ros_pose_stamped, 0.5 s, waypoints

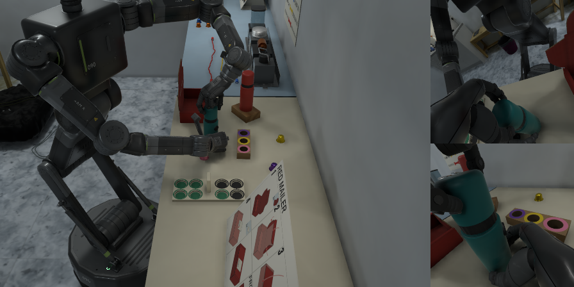R 382 219 824, -58 49 -65, 64 77 0, 51, tips 15 14 124, 24 80 125, 6 79 125, -10 43 56, -22 42 51. L 377 223 969, -1 1 -100, 62 78 0, 47, tips 15 -16 125, 24 -78 126, 6 -78 126, -10 -40 66, -22 -39 60. Base. Camera 1011 -866 1778, -39 69 -61, 87 49 0
right_pose: {position: {x: 0.3818, y: 0.2186, z: 0.8237}, orientation: {x: -0.311, y: -0.852, z: -0.144, w: 0.395}}
right_gripper: {position: 0.0507}
right_thumb: {thumb_x: 0.0149, thumb_y: 0.0136, thumb_z: 0.1244}
right_index: {index_x: 0.0237, index_y: 0.0799, index_z: 0.1253}
right_middle: {middle_x: 0.0061, middle_y: 0.0787, middle_z: 0.1252}
right_ring: {ring_x: -0.0100, ring_y: 0.0431, ring_z: 0.0557}
right_little: {little_x: -0.0220, little_y: 0.0421, little_z: 0.0505}
left_pose: {position: {x: 0.3768, y: 0.2233, z: 0.9686}, orientation: {x: -0.329, y: -0.944, z: -0.003, w: 0.005}}
left_gripper: {position: 0.0465}
left_thumb: {thumb_x: 0.0146, thumb_y: -0.0163, thumb_z: 0.1246}
left_index: {index_x: 0.0241, index_y: -0.0776, index_z: 0.1257}
left_middle: {middle_x: 0.0060, middle_y: -0.0780, middle_z: 0.1257}
left_ring: {ring_x: -0.0098, ring_y: -0.0401, ring_z: 0.0658}
left_little: {little_x: -0.0215, little_y: -0.0387, little_z: 0.0597}
base: {forward: 0.0000, left: 0.0000, turn_left: 0.000}

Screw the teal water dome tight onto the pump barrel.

right_pose: {position: {x: 0.3818, y: 0.2188, z: 0.8234}, orientation: {x: -0.310, y: -0.852, z: -0.145, w: 0.396}}
right_gripper: {position: 0.0357}
right_thumb: {thumb_x: 0.0167, thumb_y: 0.0496, thumb_z: 0.1145}
right_index: {index_x: 0.0227, index_y: 0.0620, index_z: 0.1216}
right_middle: {middle_x: 0.0058, middle_y: 0.0628, middle_z: 0.1213}
right_ring: {ring_x: -0.0102, ring_y: 0.0433, ring_z: 0.0556}
right_little: {little_x: -0.0217, little_y: 0.0421, little_z: 0.0505}
left_pose: {position: {x: 0.3771, y: 0.2231, z: 0.9686}, orientation: {x: -0.287, y: -0.958, z: 0.001, w: 0.003}}
left_gripper: {position: 0.0270}
left_thumb: {thumb_x: 0.0195, thumb_y: -0.0604, thumb_z: 0.1086}
left_index: {index_x: 0.0217, index_y: -0.0545, index_z: 0.1197}
left_middle: {middle_x: 0.0060, middle_y: -0.0566, middle_z: 0.1179}
left_ring: {ring_x: -0.0098, ring_y: -0.0401, ring_z: 0.0628}
left_little: {little_x: -0.0205, little_y: -0.0387, little_z: 0.0567}
base: {forward: -0.0002, left: 0.0001, turn_left: 0.000}
